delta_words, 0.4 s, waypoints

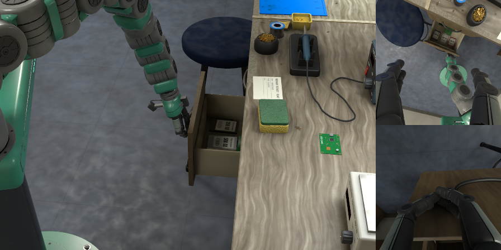R -30 1079 1321, 27 96 -4, 14 0 99, 0, tips 0 -5 143, 12 3 146, -12 4 145. L 40 575 1461, 0 100 0, 19 0 -98, 126, tips 0 75 145, 12 -74 147, -12 -74 147. Camera 1553, -1 62 78, 100 2 0

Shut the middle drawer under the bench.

R right 75 up 1 near 10 tipnear 1 tipright 7t500500500i500500500m500501501 L right 0
